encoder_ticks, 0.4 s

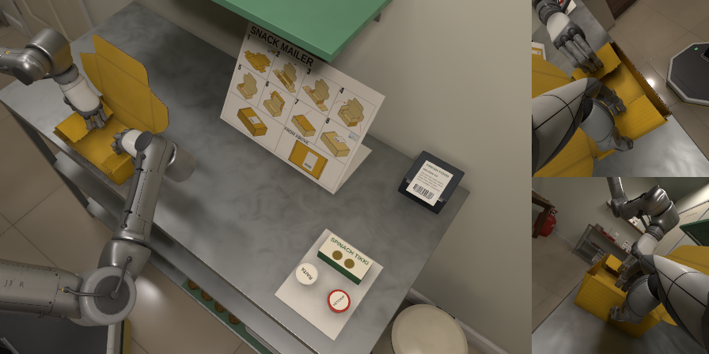R joints 26 36 -30 91 103 -64 -71, 565 -116 909, 0 47 -88, 0 88 47, 39, tips 14 24 134, 25 79 136, 7 79 136, -11 77 131. L joints 48 31 -60 100 61 -81 -21, 572 71 925, 0 39 -92, -1 92 39, 52, tips 12 -10 134, 25 -77 136, 6 -78 135, -11 -77 132. Torso joints 873. Base. Camera 277 -821 1872, 41 33 -85, 62 -78 0
2341,2460,1705,3081,3220,1322,1245,39,14,24,134,25,79,136,7,79,136,-11,77,131,2593,2397,1370,3184,2745,1128,1809,52,12,-10,134,25,-77,136,6,-78,135,-11,-77,132,873,0,0,2048

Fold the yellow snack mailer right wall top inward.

2343,2458,1705,3075,3221,1320,1243,36,14,24,134,25,76,136,7,77,135,-11,77,132,2586,2394,1367,3169,2742,1141,1798,9,15,-46,127,23,-56,130,6,-67,132,-11,-69,132,872,0,0,2048
